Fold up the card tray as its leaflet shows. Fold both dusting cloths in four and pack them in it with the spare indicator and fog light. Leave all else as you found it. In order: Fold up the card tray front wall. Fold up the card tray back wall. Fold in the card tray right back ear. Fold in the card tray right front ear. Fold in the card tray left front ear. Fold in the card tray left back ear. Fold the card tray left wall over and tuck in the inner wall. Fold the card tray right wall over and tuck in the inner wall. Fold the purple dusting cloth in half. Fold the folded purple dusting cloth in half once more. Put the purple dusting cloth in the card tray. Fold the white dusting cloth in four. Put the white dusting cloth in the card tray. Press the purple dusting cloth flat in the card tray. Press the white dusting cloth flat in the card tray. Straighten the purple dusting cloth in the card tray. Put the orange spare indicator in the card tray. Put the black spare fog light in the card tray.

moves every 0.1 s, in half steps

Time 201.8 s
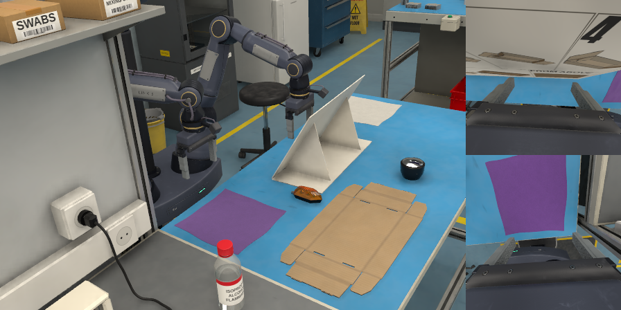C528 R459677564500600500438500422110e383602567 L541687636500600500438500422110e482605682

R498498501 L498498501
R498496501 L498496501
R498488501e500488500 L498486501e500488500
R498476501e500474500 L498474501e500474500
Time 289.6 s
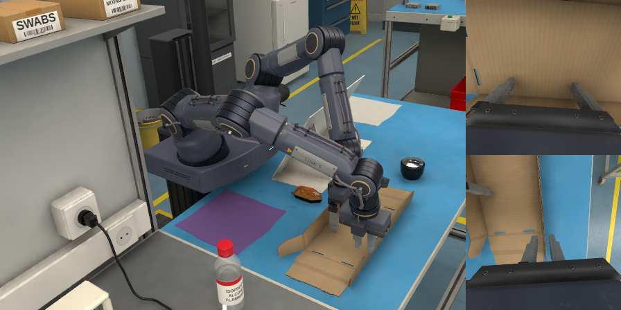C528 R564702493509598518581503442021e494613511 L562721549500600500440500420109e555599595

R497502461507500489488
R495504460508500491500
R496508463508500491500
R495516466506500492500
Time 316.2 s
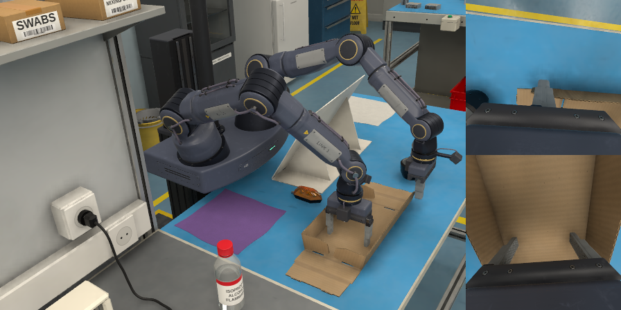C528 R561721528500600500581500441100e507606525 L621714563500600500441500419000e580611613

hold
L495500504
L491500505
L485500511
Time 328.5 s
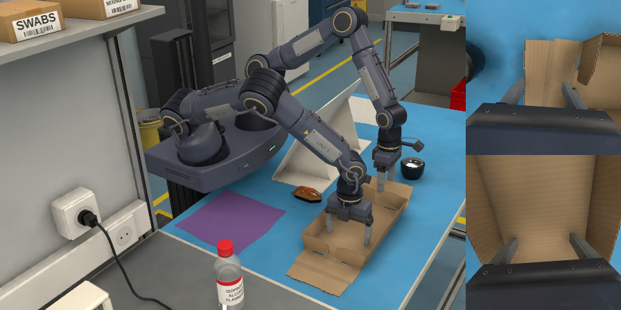C528 R561721528500600500581500441100e507606525 L601714582498600496441496419072e577593625

L489494485
L486494484
L486494484
L485494482
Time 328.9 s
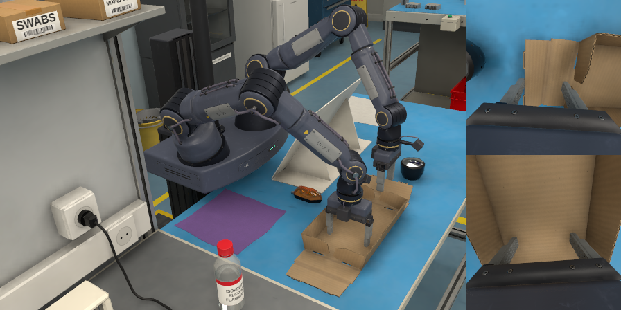C528 R561721528500600500581500441100e507606525 L600712581498600496441496419072e576592624

L485494482
L485492482
L485494482
L485494482
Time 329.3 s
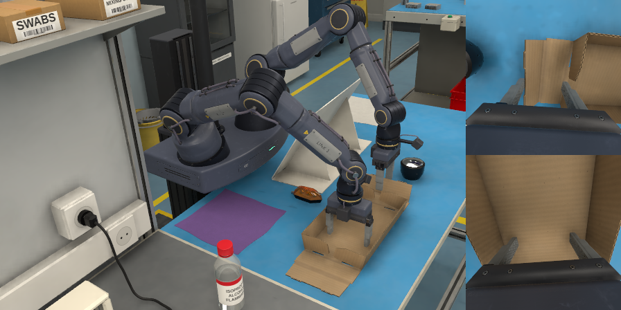C528 R561721528500600500581500441100e507606525 L599710580498600497441496419071e575591624

L486496484
L487496486
L489496485
L489496485
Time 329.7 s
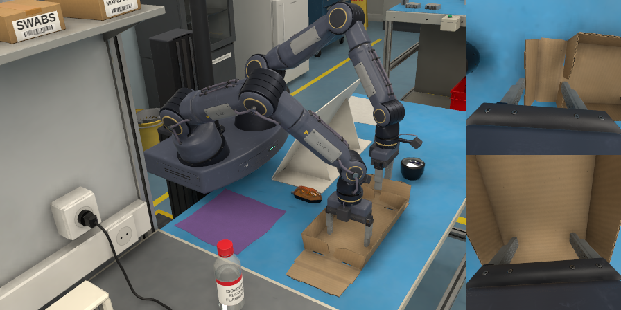C528 R561721528500600500581500441100e507606525 L597709577497600496441495419070e574590623

L489498485
L489498485
L489498487
L490498489
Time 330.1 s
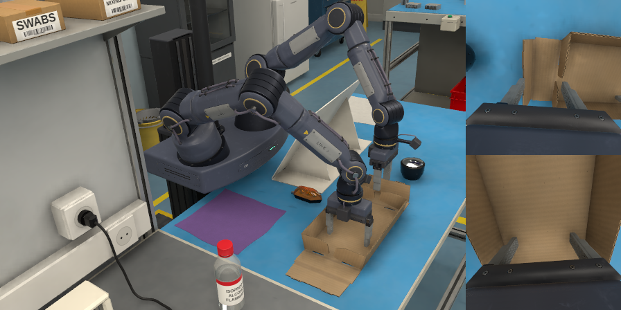C528 R561721528500600500581500441100e507606525 L596708575497600496441495419070e573590622

hold
hold
hold
L500494500
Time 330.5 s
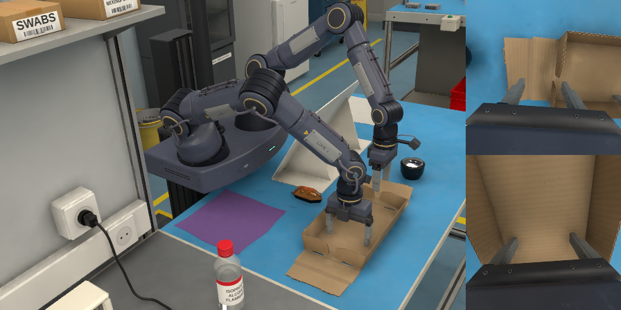C528 R561721528500600500581500441100e507606525 L595708574497600495441494419069e573590622

L501490504
L505482509
L510480516500500500490
L519488525499500503500
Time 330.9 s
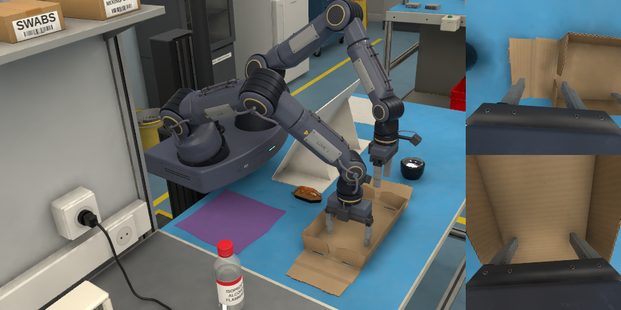C528 R561721528500600500581500441100e507606525 L596705576497600495441494419069e573588625

L524500534497500503482
R495526504 L527506537497500503500
L525506536497500503491
L527506535
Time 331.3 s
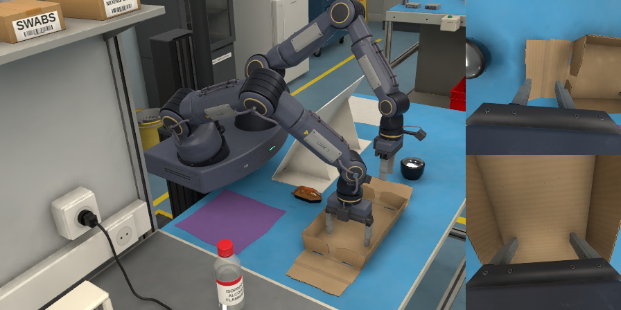C528 R561721528500600500581500441100e507606525 L602705583494600493441491419043e577588631

L527508535496500501489
L525512536494500502500
L522516535495500504490
L524518532497500503500
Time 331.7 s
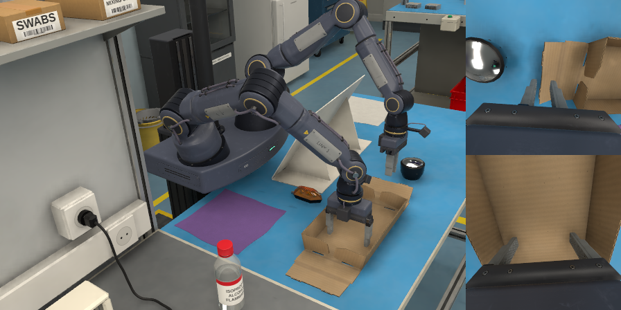C528 R561721528500600500581500441100e507606525 L607708590493599489442487420021e581591638

L523520530497500503496
L514530523497500503500
L506538513497500503500
L501538502496500501500
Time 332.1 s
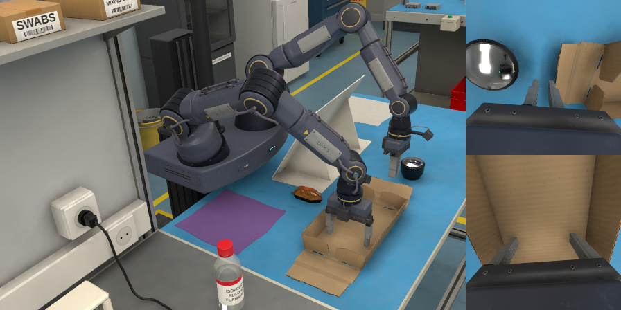C528 R561721528500600500581500441100e507606525 L611714595490599487442484420017e585596642

L499534498
L497524499
L497514499500500500500
hold
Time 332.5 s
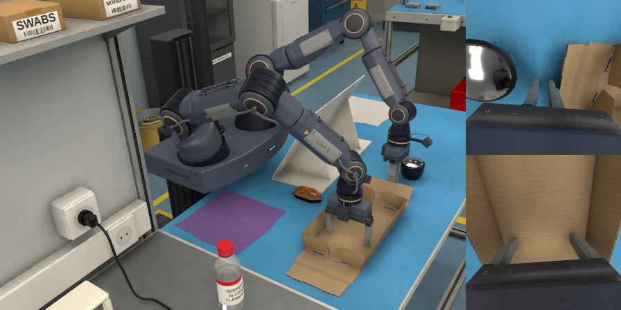C528 R561721528500600500581500441100e507606525 L610719595490598486442483420017e587600641

hold
hold
hold
L497500497
L496498493
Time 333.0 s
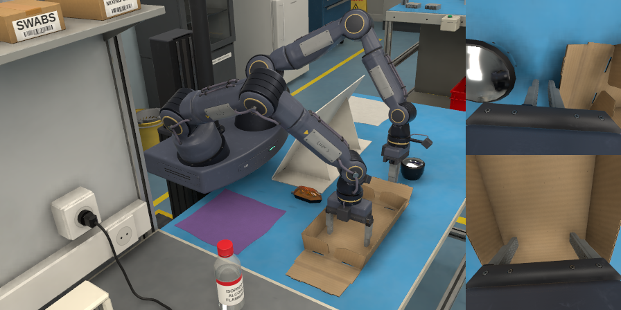C528 R561721528500600500581500441100e507606525 L610720595490598486442483420017e587600641

L492494490498500501500
L490488489496500501503
L489480487495500504500
L492474488493500504506
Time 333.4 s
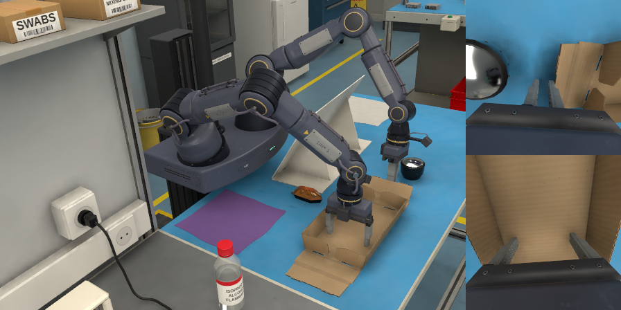C528 R561721528500600500581500441100e507606525 L609717592488598484442480421017e587599641

L492472488493500504500
L489470487493500504510
L489472485
L489474485497500503504
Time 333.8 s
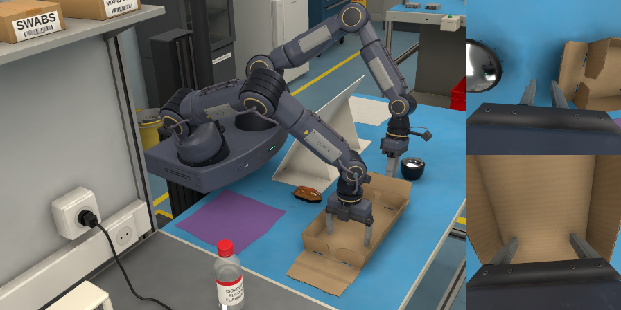C528 R561721528500600500581500441100e507606525 L607711589485597480443475422031e586596644

L488474483
L486474484498500501505
L485474482
L485478482500500500504
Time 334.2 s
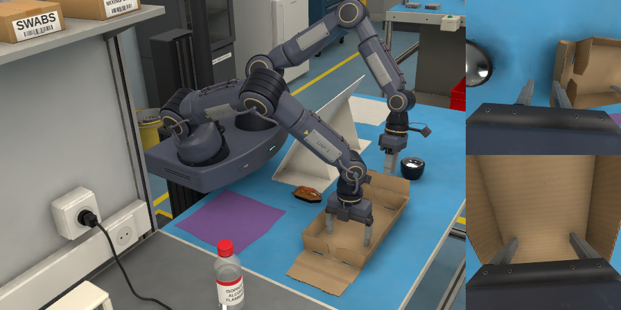C528 R561721528500600500581500441100e507606525 L604706586485597479443474422039e584593643

L485480480
L484482478500500500504
L484484478
L482486479500500500503
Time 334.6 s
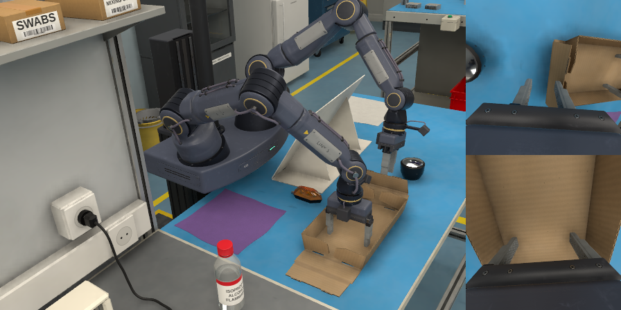C528 R561721528500600500581500441100e507606525 L601703582485597479443474422043e581590641

L482488477
L481492475
L481496475
L481498475
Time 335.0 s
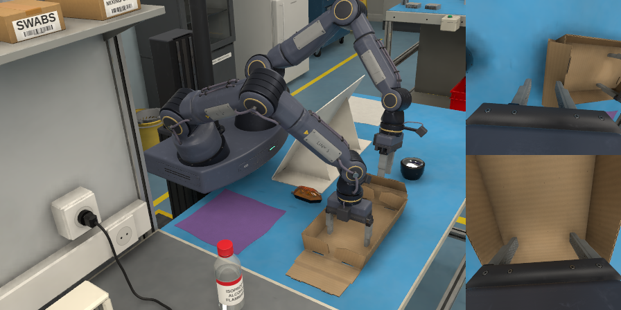C528 R561721528500600500581500441100e507606525 L598701577485597479443474422046e580589638

L481500475
L481502475
L482504477
L482506477
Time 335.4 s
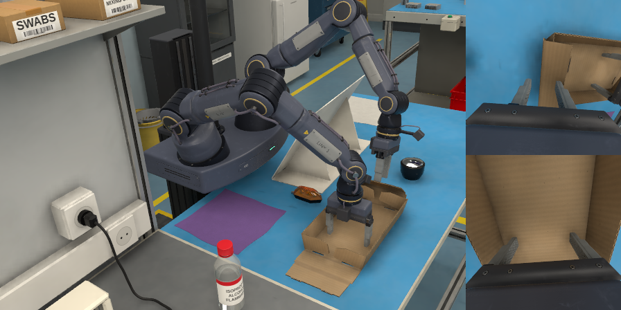C528 R561721528500600500581500441100e507606525 L593701571485597479443474422046e578589634

L482512477
L485516480
L486522484
L489526487
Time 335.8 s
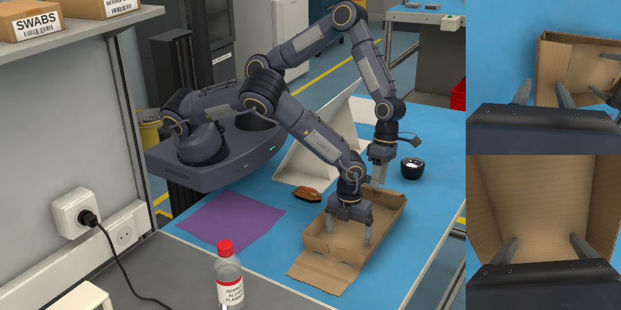C528 R561721528500600500581500441100e507606525 L591704568485597479443474422046e578591630

L493526492
L494522496
L497518497
L497512499
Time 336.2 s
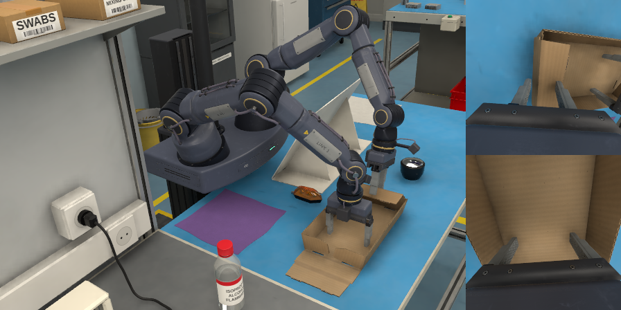C528 R561721528500600500581500441100e507606525 L589709566484596479443474422046e579594627

hold
L501504502
hold
hold
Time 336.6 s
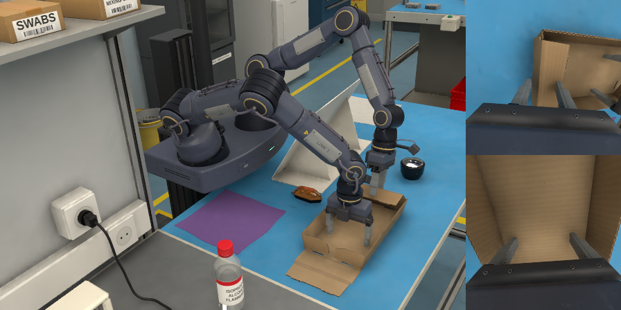C528 R561721528500600500581500441100e507606525 L589709566484596479443474422046e579595627

hold
L501504502501500497496
L500508500505500496500
L497510499507500496493
